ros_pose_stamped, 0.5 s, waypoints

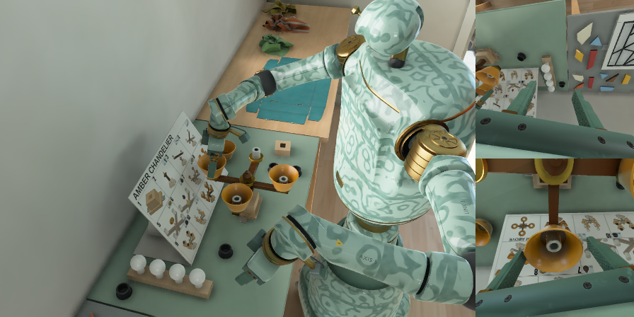R 527 -136 184, 19 -4 -98, 17 99 0, 106. L 481 365 325, 35 -33 -88, 68 73 -1, 62. Base. Camera 556 850 1047, -8 -75 -66, -99 13 -3
right_pose: {position: {x: 0.5265, y: -0.1362, z: 0.1843}, orientation: {x: 0.085, y: 0.991, z: -0.010, w: 0.099}}
right_gripper: {position: 0.1059}
left_pose: {position: {x: 0.4806, y: 0.3654, z: 0.3247}, orientation: {x: 0.352, y: 0.903, z: -0.093, w: 0.229}}
left_gripper: {position: 0.0625}
base: {forward: 0.0000, left: 0.0000, turn_left: 0.000}

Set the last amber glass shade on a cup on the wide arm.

right_pose: {position: {x: 0.5233, y: -0.1485, z: 0.2166}, orientation: {x: 0.086, y: 0.992, z: -0.006, w: 0.096}}
left_pose: {position: {x: 0.4805, y: 0.3653, z: 0.3248}, orientation: {x: 0.352, y: 0.903, z: -0.093, w: 0.229}}
base: {forward: 0.0000, left: 0.0001, turn_left: 0.000}
